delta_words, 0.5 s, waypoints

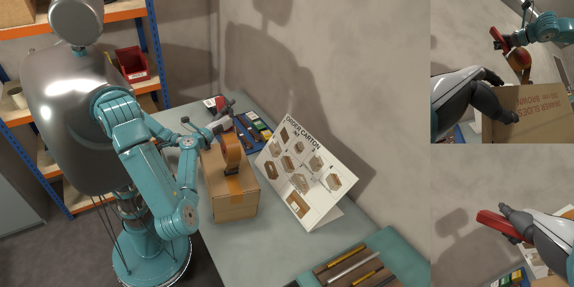R 27 625 830, 16 10 98, 95 -28 -13, 0, tips 65 96 79, 21 41 77, 5 41 68. L -81 847 807, 61 36 -70, -62 77 -14, 76, tips 15 -2 125, 21 -92 126, 5 -95 125. Base. Camera 1795, -1 70 72, 100 2 0

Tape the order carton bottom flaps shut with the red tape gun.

R left 15 down 24 away 73 tipnear 7 tipright 2t500500500i501500492m501502492 L right 1 down 3 tipleft 1 close 3t500500500i500501500m498506500
